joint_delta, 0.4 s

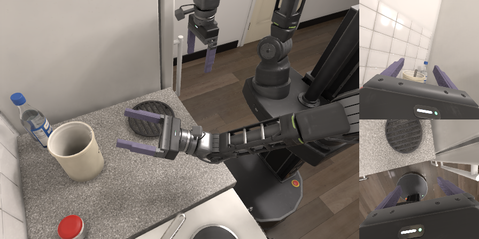R joints 70 -17 69 106 -4 80 -1, 403 -228 207, 0 0 -100, 0 -100 0, 110. L joints -2 46 11 98 -28 -59 -9, 741 -34 226, 83 -49 27, -50 -86 -1, 90. Torso joints 545. Camera 804 350 722, -32 -54 -78, -89 46 4

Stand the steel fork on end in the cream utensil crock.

done
